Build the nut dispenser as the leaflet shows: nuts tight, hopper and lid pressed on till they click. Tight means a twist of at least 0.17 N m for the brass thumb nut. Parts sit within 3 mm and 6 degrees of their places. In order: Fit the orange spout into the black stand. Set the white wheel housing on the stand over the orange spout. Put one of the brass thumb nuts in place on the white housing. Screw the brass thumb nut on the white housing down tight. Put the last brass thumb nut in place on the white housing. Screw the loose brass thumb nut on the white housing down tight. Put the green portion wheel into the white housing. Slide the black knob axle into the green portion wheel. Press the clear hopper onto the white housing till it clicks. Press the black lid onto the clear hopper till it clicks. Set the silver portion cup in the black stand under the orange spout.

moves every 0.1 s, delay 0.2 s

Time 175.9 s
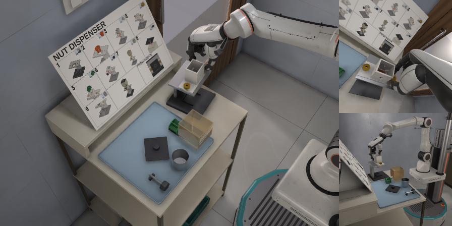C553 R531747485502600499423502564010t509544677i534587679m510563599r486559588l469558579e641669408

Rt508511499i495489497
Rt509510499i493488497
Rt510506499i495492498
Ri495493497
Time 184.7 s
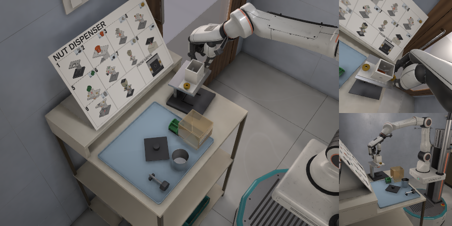C553 R531746485502600499423502564000t508552677i535580679m510563599r486559588l469558579e641669408

Rt506509498i498491497
Rt503505499i500495498
Rt498499499i503501499
Rt497496500i503504500
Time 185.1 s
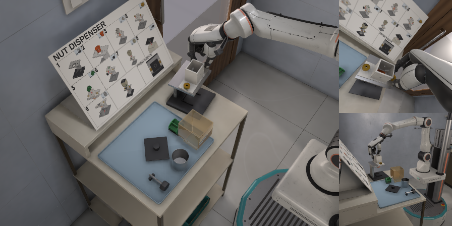C553 R531746485502600499423502564000t508551677i535580679m510563599r486559588l469558579e641669408

Rt500494500i499505500
Rt506493500i493507500
Rt512493500i488506500
Rt513495500i488504500
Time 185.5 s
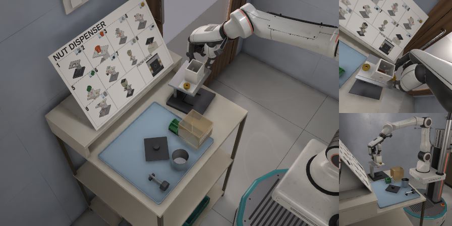C553 R531747485502600499423502564006t507547676i536585678m510563599r486559588l469558579e641669408

Rt499501500i501500500m500500501
Rt502501500i497501500m499499505r500500503l500499502
Rt503500500i496502500m499499506r500498505
Rl500500502
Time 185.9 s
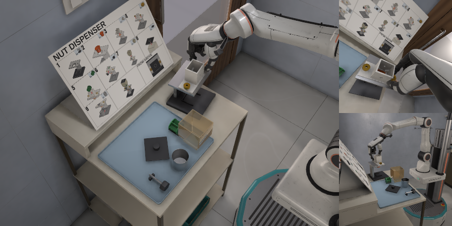C553 R531747485502600499423502564012t516542676i527589678m510563600r486559588l469558579e641669408

R501500500i499501500r499500503l500500502
R501501501i499500499r500500501
Rr500500501
Ri499500500l501499501
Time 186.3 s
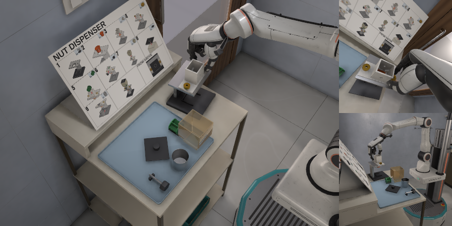C553 R531747485502600499423502564014t521542676i522591678m509562605r486557594l469557582e641669408

hold
Rl501499501
Rl501499501
hold
Rt500501500i500498500
Rt500505500i500494500l500500501
hold
Rt500504500i500494500
Rt500501500i500498500
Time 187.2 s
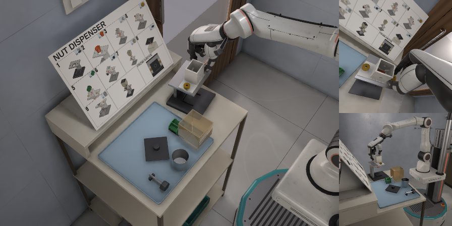C553 R531747485502600499423502564010t521544677i522588678m509562605r486557594l470556584e641669408

Rt501504499i501495498m500500499r500500498l500500499
Rt501508498i501491497m500500495r500500496l500500496
Rt501510497i502490497r500500496l501501496
Rm500500495r500500496l501501496
Rt501510497i502490497m500500496r500500496l501501496
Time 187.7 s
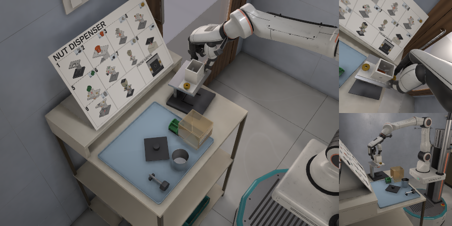C553 R531747485502600499423502564007t521545677i522585678m509563602r486557591l470556582e641669408

Rm500500496r500500496
Rm500500496r500501496l500501497
Ri501490497m500500496r500501496l500501497
Rm500500496r500501496l500501497
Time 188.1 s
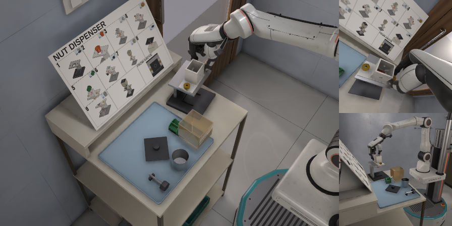C553 R531747486502600499423502564007t521546676i523585678m509563597r486557586l470557578e641669408

Rm500500496r499501496l500501497
Rm500500496r499501497l500501497
hold
Rm500501498r500502499
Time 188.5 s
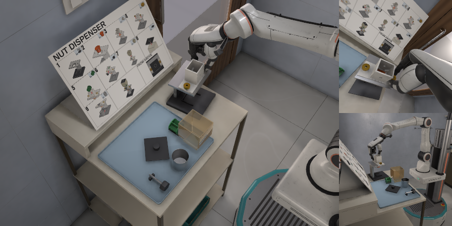C553 R531747485502600499423502564007t521546676i522585678m509563592r486558581l469559574e641669408

hold
hold
Rr499502499
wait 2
Rt501507498i501493498m500500501r500499501l500500501
Rt500497500i500503500m500500503r500499503l500499502
Rt499495500i501505500m500499504r500499504l501499503
Rt494497500i506503500m500499504l501499503
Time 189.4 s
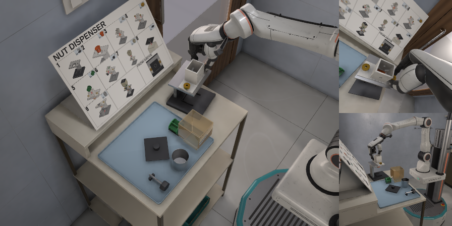C553 R531747485502600499423502564008t521545676i522586678m509564590r486560580l469559573e641669408

Rt487502500i512499500m500500503r500499503
Rt484507500i515493500m500500503l501500502
Rt488509500i511492500r500499502
Rt496509500i503492499m500500502r500500502l501500502
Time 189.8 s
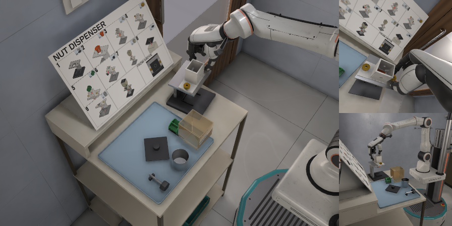C553 R531747485502600499423502564012t515542676i529589678m509563594r486559584l469558576e641669408

Rt505510499i497490498
Rt509511499i494489497m500500501
Rt510506499i495492498m500500501r500500501
Ri495493498l500500501
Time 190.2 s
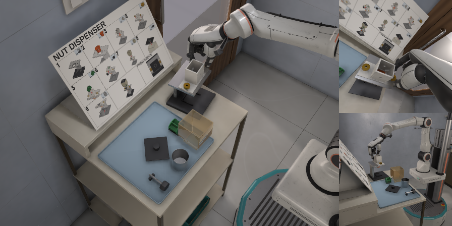C553 R531747485502600499423502564000t505553676i538578678m509563597r486559587l470558578e641669408

Rt510505499i495493497m500500501
Rt511506499i495493497
Rt512506498i494493496
Rt513507497i494493496
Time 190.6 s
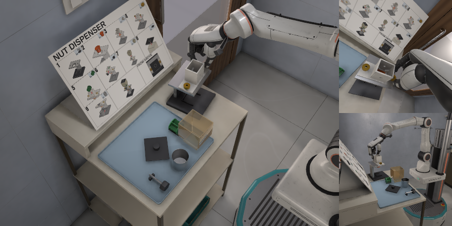C553 R531747485502600499423502564000t508551676i534580678m509563598r486559588l469558579e641669408

Rt513508497i493492496r500500501
Rt513510497i495490497m500500501
Ri496489497
Rt505500500i498500500
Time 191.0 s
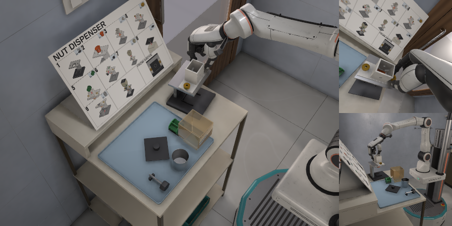C553 R531747486502600499423502564006t514547676i527585678m509563598r486559588l469558579e641669408

R501499499t502497500i499503500
Rt501496499i500504499
Rt497497499i504503499
Rt490500500i510499500
